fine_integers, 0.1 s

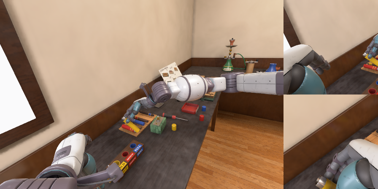R 815 -92 167, 29 72 -63, 76 -57 -30, 21, tips 22 37 153, 33 79 155, 9 78 154. L 647 228 265, 27 -37 -89, -86 32 -40, 119, tips 22 14 152, 30 -130 154, 6 -130 154. Base. Camera 327 346 592, 59 -70 -40, -79 -61 -10
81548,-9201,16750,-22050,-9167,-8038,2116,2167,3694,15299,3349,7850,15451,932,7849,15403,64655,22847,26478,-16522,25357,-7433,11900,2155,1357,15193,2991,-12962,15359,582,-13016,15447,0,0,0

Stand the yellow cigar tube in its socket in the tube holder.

79843,-5659,17170,-20205,-9937,-9101,642,2242,4789,15026,3317,7414,15346,886,7381,15267,64668,22848,26437,-16525,25353,-7421,11900,2155,1356,15194,2991,-12962,15359,582,-13015,15447,1,-3,2
